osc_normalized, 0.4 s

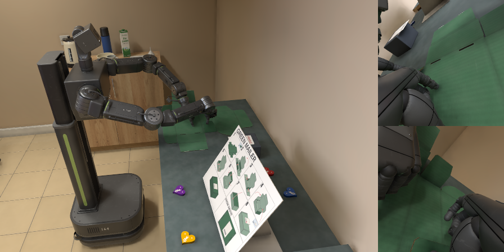R 667 -39 792, 4 10 -99, 36 93 10, 32, tips 12 9 91, 13 70 91, 5 37 63, -8 34 56, -18 33 50. L 552 1 770, 1 0 -100, -50 87 -1, 61, tips 13 11 103, 13 -89 104, 5 -37 63, -8 -33 56, -18 -33 50. Base. Camera 407 -1462 1662, 9 84 -53, 99 -12 -3

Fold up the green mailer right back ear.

[0.000, 0.010, -0.016, 0.000, 0.000, 0.000, 0.22, 0.006, -0.001, 0.000, 0.000, 0.000, 0.000, 0.000, 0.000, 0.000, 0.000, 0.000, 0.000, 0.000, 0.000, 0.000, 0.000, 0.000, 0.000, 0.000, 0.000, 0.000, -0.16, 0.000, 0.000, 0.000, 0.000, 0.000, 0.000, 0.000, 0.000, 0.000, 0.000, 0.000, 0.000, 0.000, 0.000, 0.000, 0.000, 0.000, 0.000]
